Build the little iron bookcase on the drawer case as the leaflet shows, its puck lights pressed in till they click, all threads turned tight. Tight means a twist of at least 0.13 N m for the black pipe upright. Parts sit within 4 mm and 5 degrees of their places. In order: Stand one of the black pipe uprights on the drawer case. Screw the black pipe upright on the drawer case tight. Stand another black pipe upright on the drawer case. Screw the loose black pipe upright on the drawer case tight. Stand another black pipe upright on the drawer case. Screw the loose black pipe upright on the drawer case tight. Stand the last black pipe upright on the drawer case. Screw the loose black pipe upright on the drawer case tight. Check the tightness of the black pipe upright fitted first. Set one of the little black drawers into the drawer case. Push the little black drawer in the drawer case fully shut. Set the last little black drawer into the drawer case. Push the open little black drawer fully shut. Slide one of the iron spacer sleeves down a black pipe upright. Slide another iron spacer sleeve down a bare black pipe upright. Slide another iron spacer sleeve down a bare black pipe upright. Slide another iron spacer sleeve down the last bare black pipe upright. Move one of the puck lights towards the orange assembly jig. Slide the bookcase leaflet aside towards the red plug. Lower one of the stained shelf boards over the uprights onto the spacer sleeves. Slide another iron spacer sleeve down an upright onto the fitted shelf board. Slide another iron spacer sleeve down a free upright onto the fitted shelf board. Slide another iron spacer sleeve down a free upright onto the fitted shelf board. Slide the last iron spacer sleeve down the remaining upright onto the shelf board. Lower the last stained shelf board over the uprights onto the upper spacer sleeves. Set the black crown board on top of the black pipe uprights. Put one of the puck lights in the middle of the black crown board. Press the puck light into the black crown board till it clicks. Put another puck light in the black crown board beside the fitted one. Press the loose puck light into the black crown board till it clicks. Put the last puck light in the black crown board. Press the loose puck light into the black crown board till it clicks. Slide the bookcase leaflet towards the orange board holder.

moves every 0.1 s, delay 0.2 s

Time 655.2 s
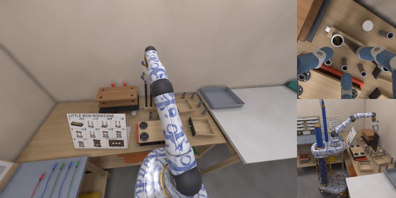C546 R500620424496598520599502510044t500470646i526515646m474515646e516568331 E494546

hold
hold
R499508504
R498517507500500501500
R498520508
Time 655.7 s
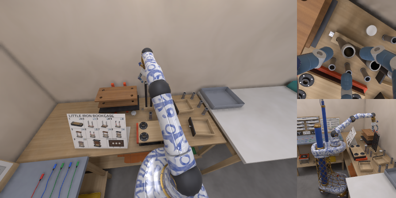C546 R496622424495597522599503510044t500470646i526515646m474515646e513569331 E494546

R499518505
R500512502
hold
R500500500
hold
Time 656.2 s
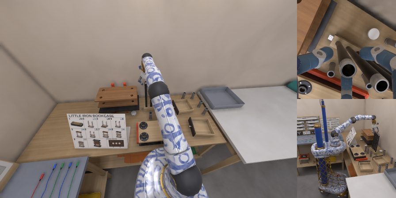C546 R495631427494597522599504510044t500470646i526515646m474515646e513574334 E494546

Rt500502500i498499500m502499500
Rt500508500i493496500m506496500
Rt500511500i490494500m510494500
Rt500511500i490494500m510494500
Rt500503500i498499500m503499500
Rt500509496i488493494m511493494
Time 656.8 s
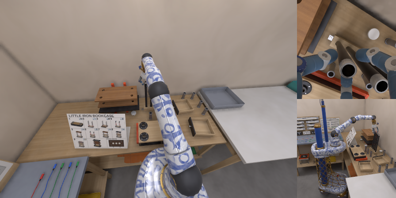C546 R495631427494597522599504510027t500479646i519511647m481511647e513574334 E494546

Rt500520489i475485483m525486483
Rt500521488i474485482m526485482
Rt500521489
Rt500522487i474485481m527485481
R500497500t500523487i473484480m527484480
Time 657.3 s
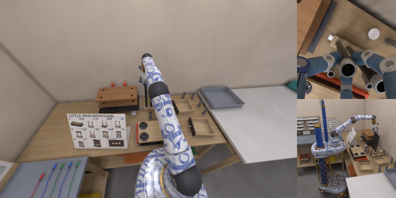C546 R495631427494597521599504510016t500484645i513508645m486508645e513574334 E494546

R501487497501500500500i473483479m528483479
R502474493502500500500t500525485i471482477m530482477
R503464489503500501500t500527482i468480472m533480473
R503458488503500501500t500530480i466479469m535479469
R503452486503499500500
R503451483503497500500
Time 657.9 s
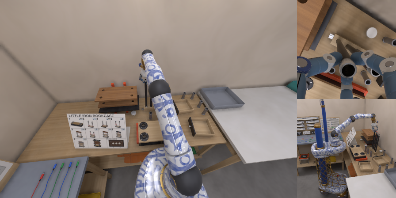C546 R496622425494597524599504510015t500485645i513508645m486508645e514568330 E494546

R501461476501491499500
R499473471500485498500
R497485470500483497500
R496493471499482497500
R496496472499482497500
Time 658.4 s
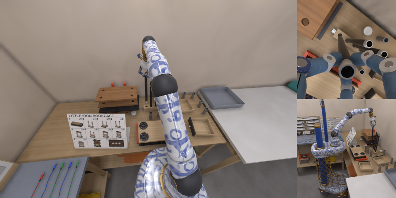C546 R497601414491596527597503523015t500485645i512508644m486508645e516554318 E494546

R496497473499482497500
R495497471499482497500
R496497472499482497500
R496497473498481497500
R497497473498482497500
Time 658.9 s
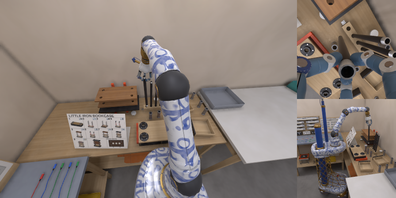C546 R494599398488597523584497554015t500485645i512508644m486508645e519544305 E494546

R497497473499482497500
R496496472499482497500
R496496472499482497500
R495497473499482497500i468479471
R496497473499482497500
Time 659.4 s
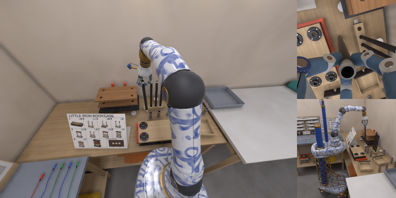C546 R492599384487598517560494580015t500485645i512508644m486508645e522538295 E494546

R496497473498482497500
R496497472498482497500
R496497473499482497500
R496497473499482497500
R496497473499482497500
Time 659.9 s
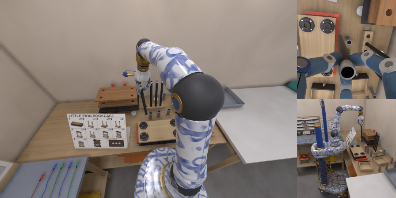C546 R490598368487599511529493595015t500485645i512508644m486508645e526534285 E494546

R496498474499482497500
R497499474499483497500
R497499475499483497500
R496500475499484497500
R496501475499484497500
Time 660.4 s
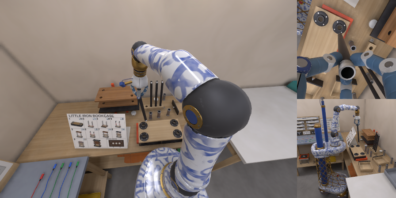C546 R488598354490599506495493600014t500485645i511508644m485508645e529532277 E494546

R496502476499484497500t499530479i469478471m536480468
R496502477499485497500
R497502478499485497500
R497503478499485497500
R497504477499485497500
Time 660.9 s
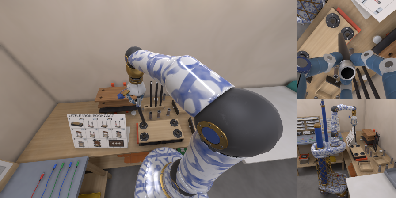C546 R485599340494600503465495594014t500485645i511508644m485508645e532531270 E494546

R496503478500486497500
R496503479500486498500
R498503483499488498500
R499502488499492498500
R499501494500496499500t499529480i469477472m537480468
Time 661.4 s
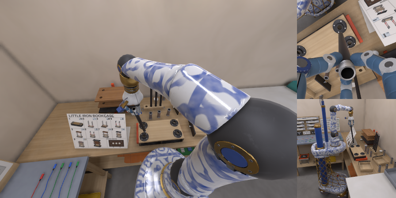C546 R484602328498600501441498580014t500485645i511508644m485508645e535531265 E494546

R499501498
R500502500
R500503500
Rt499530480
hold
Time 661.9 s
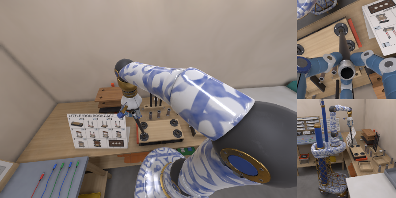C546 R483604325499600500434499575014t500485645i512508644m486508645e536531264 E494546

hold
R501500500t499530480i469477472m536479467
R501502500t499530480
Rt499530480
R500501500t499530480
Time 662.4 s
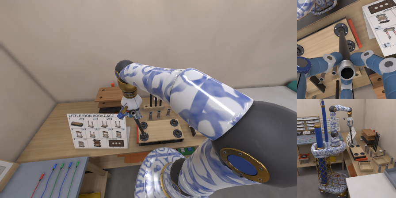C546 R483605325499600500434500576014t500485645i512508644m486508645e536531264 E494546

Rt499530480
R500500500t499530480i470477472
Rt499530480
Rt499530480
Rt499530479
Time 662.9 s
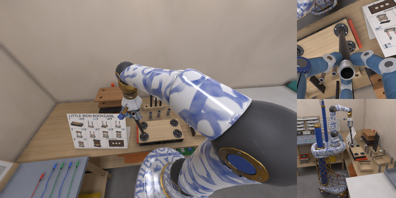C546 R483606325499600500435500576014t500485645i512508644m486508645e535531264 E494546

Rt499530480
Rt499530480
R501500499t498530480
R501501499t498530480
R501502499t498530480
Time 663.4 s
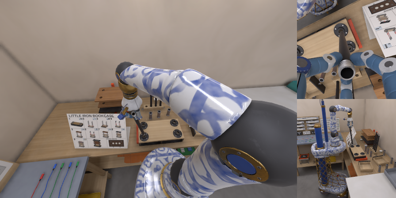C546 R483606325499600500435500576014t500485645i512507644m486508645e535531264 E494546

R501503498t498530480i470477473
R502503497t498530480
R502502498t498530480
R502502499t498530480
R501502499t498530479m536479466
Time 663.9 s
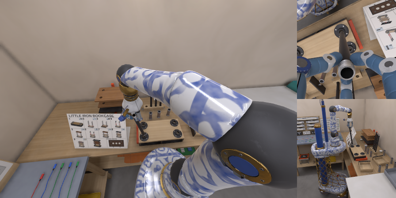C546 R484608324499600500435500576014t500485645i512507644m486508645e536531263 E494546

R500502499t498530479
R500501499t498530479
R500502500t498530479
R500503500t498530479
R500503500t498530479
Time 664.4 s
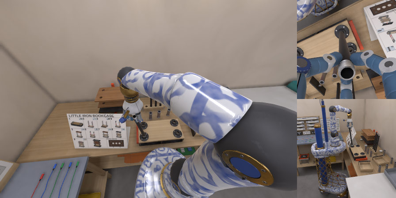C546 R484610324499600500435500576014t500485645i512507644m486508645e536531263 E494546

R500503499t498530479
R501503499t498530479
R501501500t498530479i471477474
Rt498530479
Rt498530479
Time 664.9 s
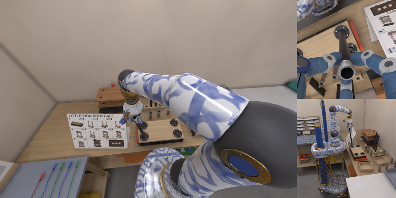C546 R484612324499600500434500576014t500485645i512507644m486508645e536531264 E494546

Rt498530479i471478474
Rt498530479
Rt498530479
R502497502t498530479
R504494504t498530479
R507494508t498530479m537479465
R510494511t498530479
R512496513t498530479i471478475
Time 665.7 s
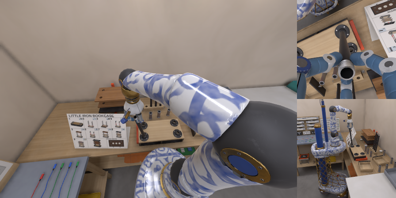C546 R485612325500600500435500576014t500485645i512507644m486508645e536531263 E494546

R513497514t498530479
R512497512t498530479
R510498509501500499500t498530479
R506499506t498530479m535477465
R503499503t498530479
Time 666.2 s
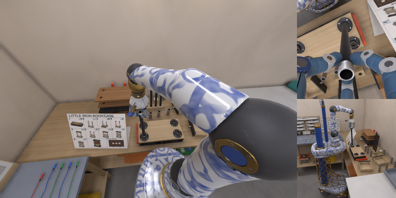C546 R491610331499600500434500576014t500485645i512507644m487509645e535531265 E494546

R501499502t498530479
R501500501t498530479i471480476
R500502500t498530479
R500503500t498530479
R500503500t498530479
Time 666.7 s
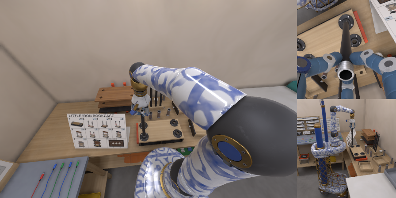C546 R493610333499600500434500576014t500485645i512506644m488509645e535531266 E494546

R500503498501504499500t498531479m535476465
R500503498501521499500t498530480
R499503498500540500500t498530479
R499503498500549500500t498530480i471481477
R500503498500551499500t498530479m534475464
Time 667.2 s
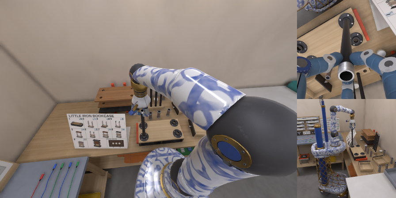C546 R493611334500600501445499584014t500485645i512507644m488510645e535531266 E494546

R500503498500552499500t498530479
R499503497500552500500t498530478
R500503497500551500500t498530479
R500503497500552500500t498530479
R499503497499552499500t498529480m534474464
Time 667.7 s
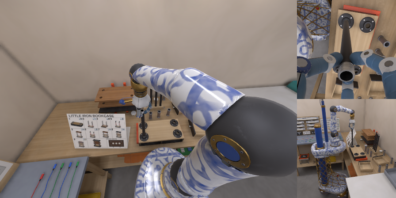C546 R493612334500600501536499593014t500486644i513507644m488510645e534531266 E494546

R499503497499552500500t499530479
R499503497499551500500t499530479i470481477
R499503497499551500500t499529480
R499503497499551500500t499529480i470482477
R499503497499552500500t499529480
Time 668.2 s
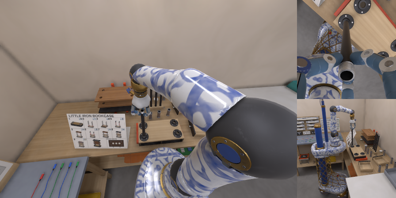C546 R493612334500600501597500523014t500486644i513507644m488510645e534531265 E494546

R499503497499551500500t499529480m533473464
R499503497499548500500t499529480
R498503497499530500500t499529480i470483478
R498503497499511500500t499530480
hold
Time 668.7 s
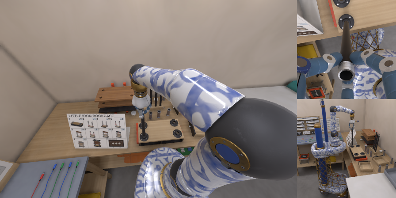C546 R493612334500600502576501435014t500485644i513506644m488509645e534531265 E494546

hold
R498502497498500501500t499523486i476487485m528480475
R498500497t500508496i491495496m510491493
Rt500499500i500500501m499500500
R498500498t500499500i500501500
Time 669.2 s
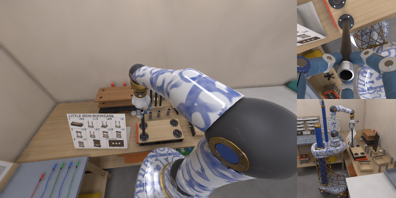C546 R493612334500600501569501428014t500485645i513506644m488509645e534531265 E494546

Rt500499500i500501500m498501500
R499501499500496500500t500499499i500501499m498501500
R499501499500478500500t500495500i503503499m494503500
R499500499500459500500t500493501i505505500m494503501
R500500499499450500500i505505500m494502501
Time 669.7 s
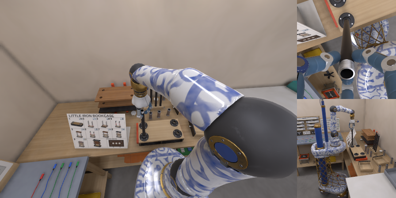C546 R493611333500600500571500429020t500481645i517508646m486510645e534531265 E494546

R501500500499448500500i504503501m496501501
R500500500500449501500t500499501i502501501
R500500500500448501500i500500501
R500500500500448500500
R500500500500449500500
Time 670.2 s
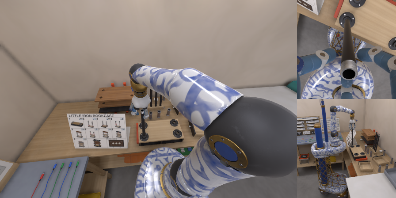C546 R493612333500600500600500510035t500475646i523513646m479513646e534531266 E494546

R500500500500449500500
R500499500500448500500
R500499500500448500500
R500500500500449500500
R500500500500449500500
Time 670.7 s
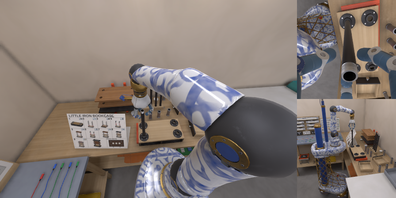C546 R493612333500600500547500588035t500474647i522513647m479513646e534531266 E494546

R500500500500449500500
R500500500500448500500
R501500500499448500500
R500500500499449500500
R500500501500448500500
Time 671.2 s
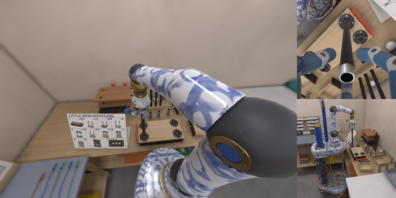C546 R493612333500600501453499588035t500474647i522513647m479513646e535531266 E494546

R500500500500448500500
R500500500500448500500
R500500500500448500500
R500500500500448500500
R500500500500449500500
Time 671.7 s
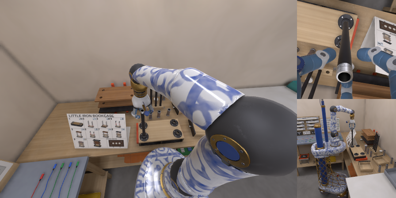C546 R493612333500600500401500511035t500474647i522513647m479513646e535531266 E494546

R500500500500449500500
R500499500500449500500
R500499500500449501500
R500500500500448501500
R501500500500448500500
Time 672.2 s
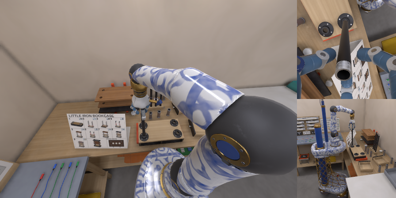C546 R493612333500600500435500424035t500474647i522513647m479513646e535531266 E494546

R500500500501449500500
R500500500501453500500
R500500500500470500500
R500500500500489500500
hold
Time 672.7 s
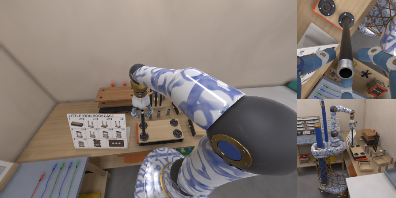C546 R493612333500600500525500403035t500474647i522513647m479513646e535531266 E494546

hold
R502499501t500503500i498498500m501499500
R502498503t500509500i493496500m506496500
Rt500505500i497498500m503498500
R501500501499500500500t500509496i488493494m512493495
